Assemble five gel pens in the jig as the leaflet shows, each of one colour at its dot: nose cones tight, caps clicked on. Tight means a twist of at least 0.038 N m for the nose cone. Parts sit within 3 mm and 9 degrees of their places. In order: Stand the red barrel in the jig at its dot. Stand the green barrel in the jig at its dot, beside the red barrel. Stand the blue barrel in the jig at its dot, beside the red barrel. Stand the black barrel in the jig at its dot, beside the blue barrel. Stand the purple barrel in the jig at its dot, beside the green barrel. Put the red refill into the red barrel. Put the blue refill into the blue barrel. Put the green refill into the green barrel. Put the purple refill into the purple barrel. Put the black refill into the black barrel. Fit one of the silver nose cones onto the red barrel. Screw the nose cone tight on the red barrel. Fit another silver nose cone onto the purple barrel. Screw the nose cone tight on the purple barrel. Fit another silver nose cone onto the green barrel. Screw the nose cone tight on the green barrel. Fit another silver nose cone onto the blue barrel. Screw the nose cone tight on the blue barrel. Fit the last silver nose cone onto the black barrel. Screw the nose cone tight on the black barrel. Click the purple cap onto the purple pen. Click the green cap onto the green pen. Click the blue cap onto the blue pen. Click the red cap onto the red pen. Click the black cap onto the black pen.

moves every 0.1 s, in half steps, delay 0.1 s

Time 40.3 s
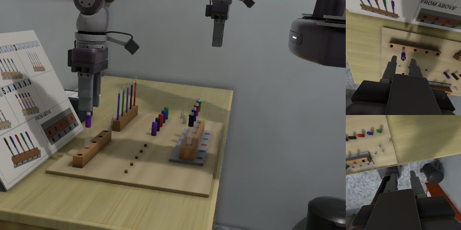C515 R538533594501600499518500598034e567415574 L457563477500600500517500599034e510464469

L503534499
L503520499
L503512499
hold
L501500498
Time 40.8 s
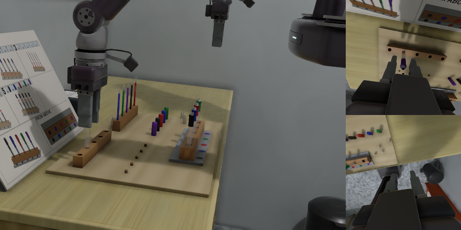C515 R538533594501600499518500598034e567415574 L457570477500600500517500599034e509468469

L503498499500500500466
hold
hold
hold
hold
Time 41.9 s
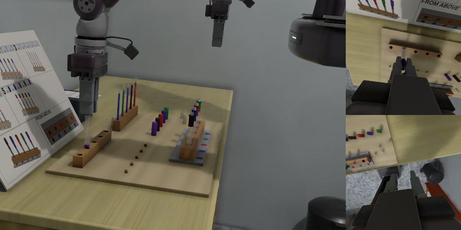C515 R538533594501600499518500598034e567415574 L457559478499600500517500599013e511459469

L527434523
L543456538
L560474553
L572492566
L582504573
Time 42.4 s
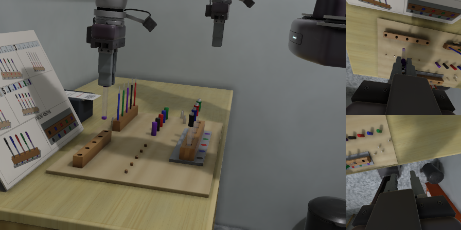C515 R538533594501600499518500598034e567415574 L470549489499600500517501599013e519445475

L582508576
L584510577
L584510577
L585510575
L583510574
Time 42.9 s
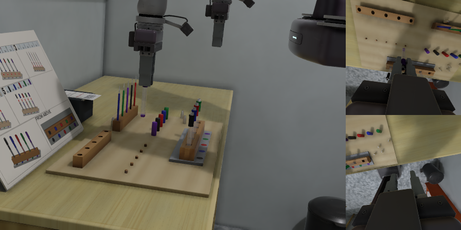C515 R538533594501600499518500598034e567415574 L491551509499600500517501599013e529440488

L582512576
L582512576
L585512575
L583510574
L580512572
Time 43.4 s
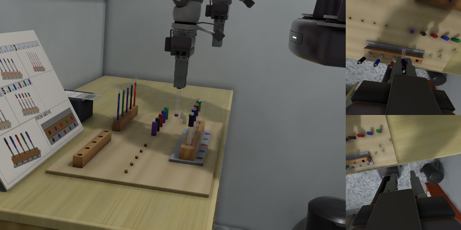C515 R538533594501600499518500598034e567415574 L512554530499600500517500599013e540441502

L569514562
L556516549
L535518529
L519518512
L507510504
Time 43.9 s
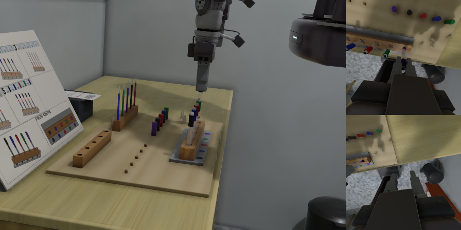C515 R538533594501600499518500598034e566416574 L524559541500600500517500598013e547444510

L503504499
hold
hold
hold
L501502498
L501506498
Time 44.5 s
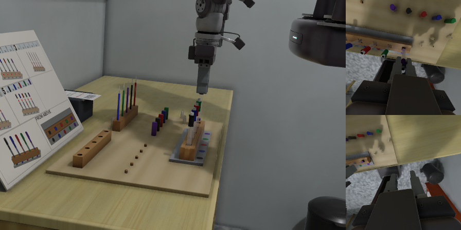C515 R538533594501600499518500598034e567415574 L524560541500600500517500598013e546445510

L501510498
L502510496
L502510496
L502510496
L503510499
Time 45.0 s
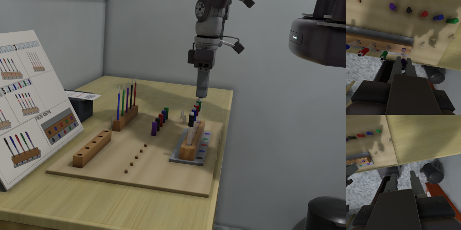C515 R538533594501600499518500598034e567415574 L524563541500600500517500598013e546447511

L503510499
L501510498
L501510498
L501510498
L504510497
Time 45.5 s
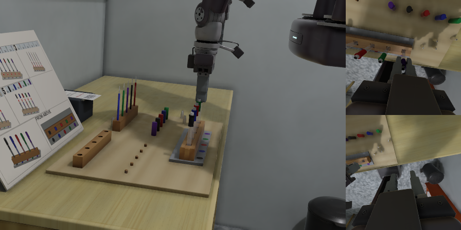C515 R538533594501600499518500598034e567415574 L524566541500600500517500598013e545450512

L504508497
L501508498
L501510498
hold
hold
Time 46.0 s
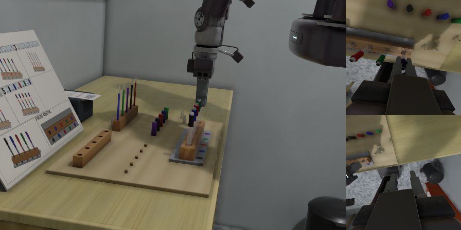C515 R538533594501600499518500598034e567415574 L524569541500600500517500598013e545452513

hold
L502498496502500501521
hold
hold
hold
L501490498
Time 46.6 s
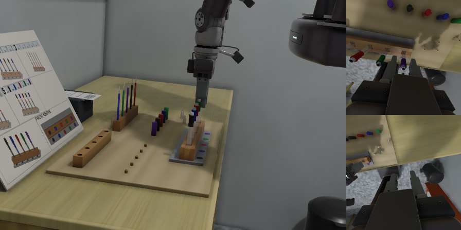C515 R538533594501600499518500598034e567415574 L525569541500600501517499598034e545452513

L501476498
R494500495 L502454496
R481504493 L502434492
R458510490 L498426479
R429518484 L492432458
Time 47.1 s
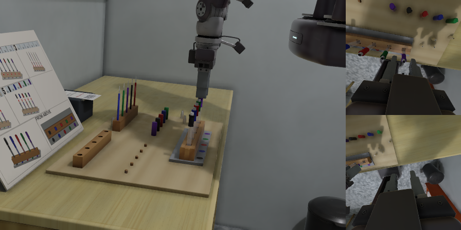C515 R535534593501600499518500598034e563417574 L525558540499600501517499598034e547441508

R412524479 L492446433498500499500
R404526478 L488460413
R402526477501498503500 L488468400
R401526478 L489474393
R401526478 L489478391
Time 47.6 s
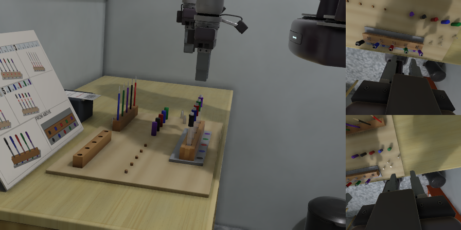C515 R511541589502600500517500599034e547429572 L521547520499600501517499598034e546429493

R401526478 L488480393
R401528478 L487482390
R403526479 L487482390
R413524480 L487480390
R429524484 L489480391
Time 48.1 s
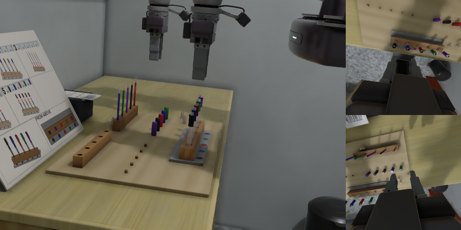C515 R485548584502600500517500599034e533446569 L517542492499600501518499598034e544422476

R454524490 L489482391
R478522495 L489482391
R492514498 L489480391
Re497510501 L489480391e495486439
L488482393
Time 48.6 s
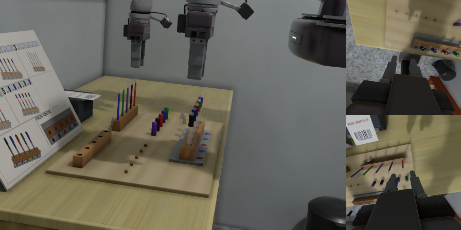C515 R476554582501600500517500599034e530455568 L513537464499600501518499598034e544417458

R503498499 L487484394
L489484402
L493486418
L493488438
L496492460
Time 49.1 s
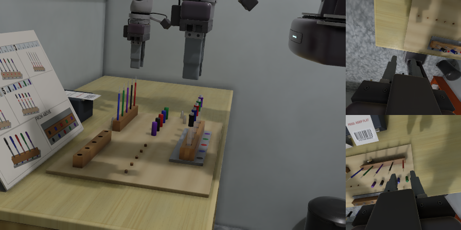C515 R476554582501600500517500599034e530454568 L510533440499600501517499598034e545416446

L500496478
L500498491
hold
L503498499
hold
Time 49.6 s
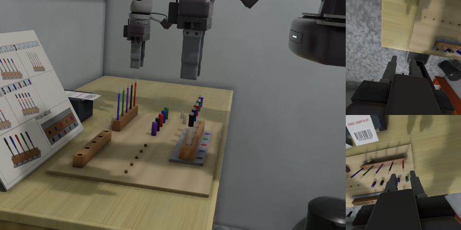C515 R476554582501600500517500599034e530454568 L509533436499600500517500598034e545417445

hold
L502498501
L503498504
hold
hold
hold
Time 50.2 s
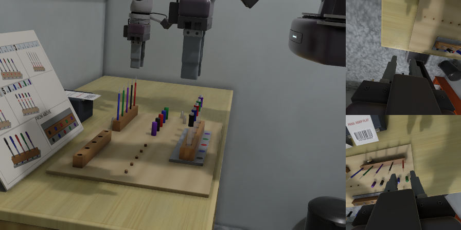C515 R476554582501600500517500599034e530454568 L510532436499600500517501598034e545416445

R502510501
R502524501
R502536501
R500540500
R503536499
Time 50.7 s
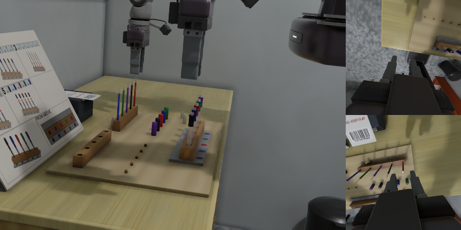C515 R476561582501600500517500599034e528460568 L510532436499600500517501598034e545416445

R503528499
R503518499
R503510499
hold
R502500501
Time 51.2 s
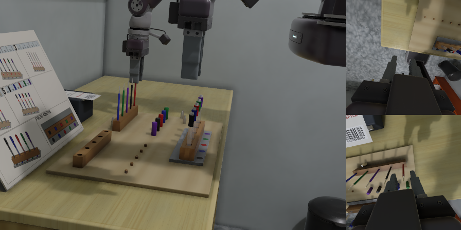C515 R476566582501600500517500599034e528463568 L510532436499600500517501598034e545416445

hold
R502498501498500499466
hold
hold
hold
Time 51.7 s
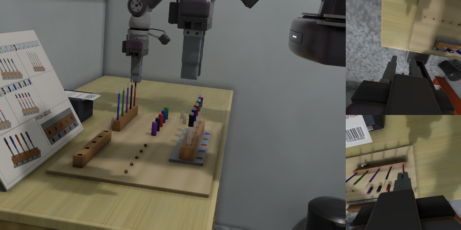C515 R476566582501600499517501599001e528464569 L510532436499600500517501598034e545416445

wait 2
R503482499
R503462499
R503436499
R506422496
R513424484
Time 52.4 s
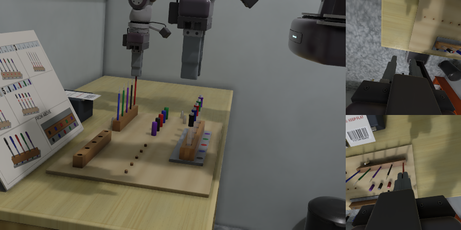C515 R476557582501600499517500599001e530455568 L510532436500600500517501598034e545416445

R523434469500500500500
R534448450
R545458433
R556470421
R562476410
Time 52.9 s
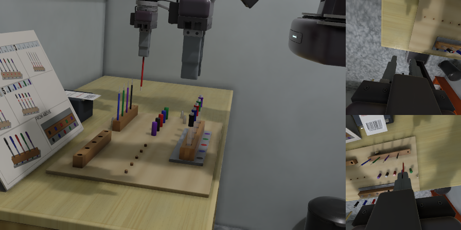C515 R484542570500600500517500599001e537438560 L510532436500600500517501598034e545416445

R563480407
R563480407
R565480408
R565480408
R565482408
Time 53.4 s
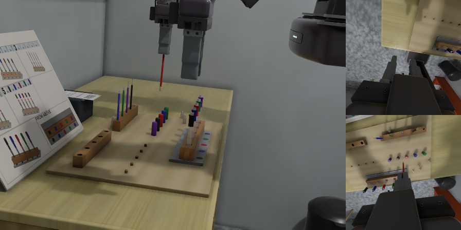C515 R500537546500600500517500599001e546426546 L510533436500600500517501598034e545417445

R565482408
R565482408
R562482410
R556488421
R545494438
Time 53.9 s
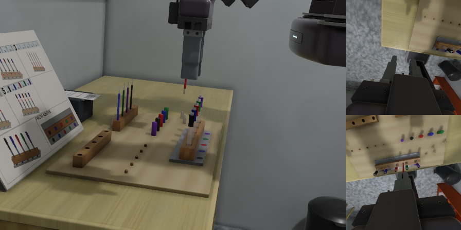C515 R516533523500600501517499599001e557419534 L510533436500600500517500598034e545417445

R529504461
R514512480
R506510492
R504504497
hold
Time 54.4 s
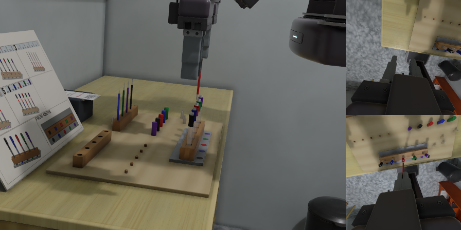C515 R520534515501600500517500599001e557420530 L509533436500600500517500598034e545417445

hold
R504498502
hold
R503498504
hold
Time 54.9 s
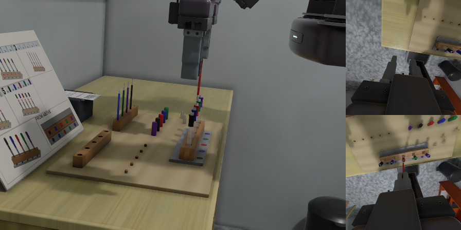C515 R521534515501600500517500599001e557420530 L510533436499600500517500598034e545417445

R503498504
hold
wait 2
R502502501
R501506503
R503510504
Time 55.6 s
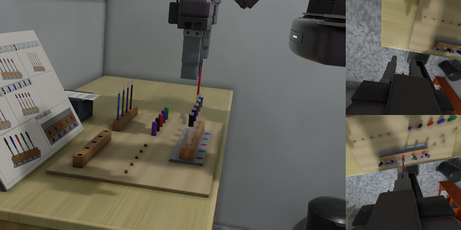C515 R521535515501600500517500599001e557420530 L510533436499600500517500598034e545417445

R504510502
R502508501
R502504501
hold
hold
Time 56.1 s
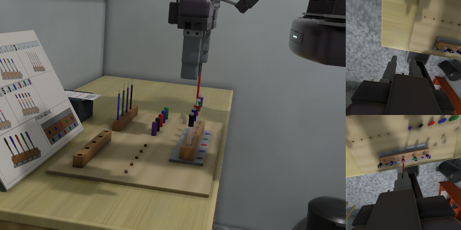C515 R521537515501600500517500599001e556421530 L510533436499600500517500598034e545417445

R504502502
R504514502
R502532501
R500554500
R502572501
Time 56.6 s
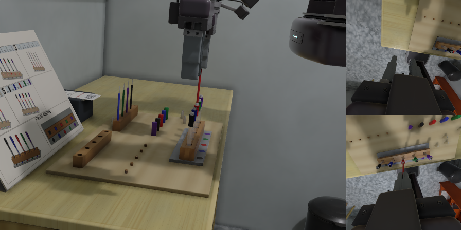C515 R521544515501600500517500599001e552426528 L510532436499600500517500598034e545417445

R502574501
R502564501
R504552502
R504540502
R502526501
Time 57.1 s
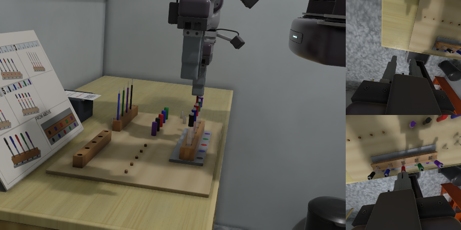C515 R521560515501600500517500599001e544438525 L510533436499600500517500598034e545416445

R502514501
R502504501
hold
hold
R501500503500500500533
hold
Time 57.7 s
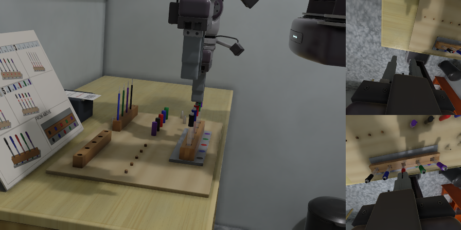C515 R521562515501600500517500599001e543439525 L510533436499600500517500598034e545417445

hold
hold
R504490502
R502478501
R490468506
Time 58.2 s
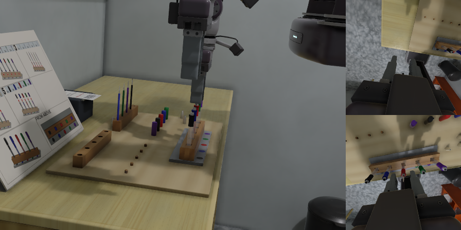C515 R521561515501600500517500599034e544438525 L510533436499600500517500598034e545417445

R467466517
R441474528
R421484536
R410488539
R407490540
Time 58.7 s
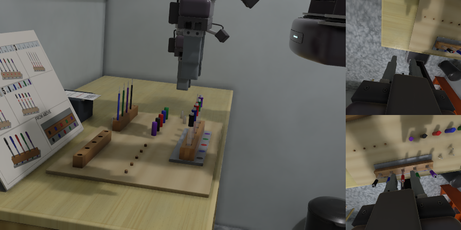C515 R507555521501600500517500599034e540438532 L510533436499600500517500598034e545417445

R409490541
R409488541
R409488541
R410490539
R419494535
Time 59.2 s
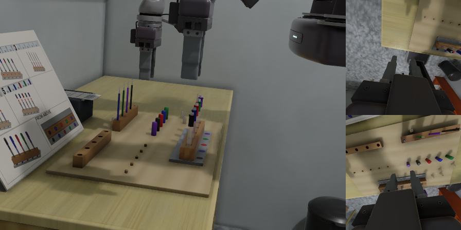C515 R482552531502600500517500599034e531449539 L510533436499600500517500598034e545416445

R434498529
R455504522
R477512511
R493512505
R499506502
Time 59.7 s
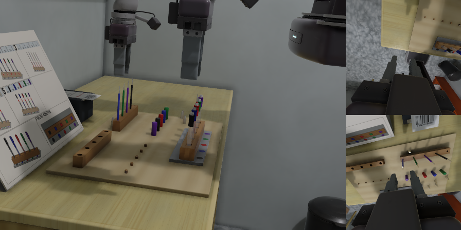C515 R469554537502600500517500599034e526459542 L510533436499600500517500598034e545416445

hold
hold
hold
R503510499
R503524499
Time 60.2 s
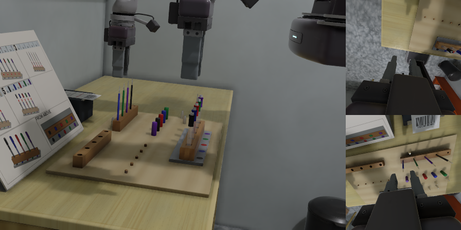C515 R468555537501600500517500599034e526459542 L510533436499600500517500598034e545416445

R504536502
R504538502
R504536502
R502526501
R502518501
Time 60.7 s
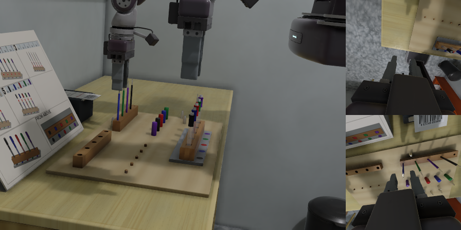C515 R469564537501600500517500599034e525467542 L510533436499600500517500598034e545416445

R502510501
hold
hold
R502498501500498500466
hold
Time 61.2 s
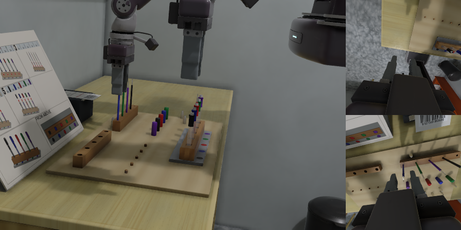C515 R469566537501600500517500599034e525468542 L510533436499600500517500598034e545416445

hold
hold
hold
hold
R504482502
R504466502
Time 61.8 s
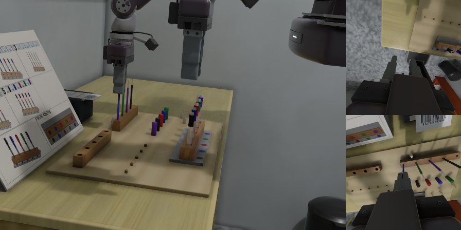C515 R469565537501600500516500599001e525467542 L510533436499600500517500598034e545416445

R504442502
R505426498
R515424492
R528434485500500500500
R542446474
